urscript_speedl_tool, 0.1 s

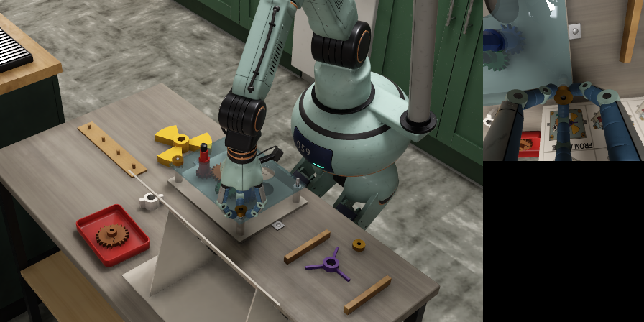R 18 1045 1137, 0 100 1, 5 1 -100, 21, tips 0 -19 146, 17 9 146, -16 9 146. Base. Camera 1115, 1 63 78, 100 -2 0

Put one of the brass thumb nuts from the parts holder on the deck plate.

speedl(in_tool([0.000, 0.000, 0.000, 0.07, -0.03, 2.23]), a=5)
rq_move(243)
set_thumb([0.000, 0.000, 0.000])
set_index([0.000, 0.000, 0.000])
set_middle([0.000, 0.000, 0.000])
set_base([0.000, 0.000, 0.00])
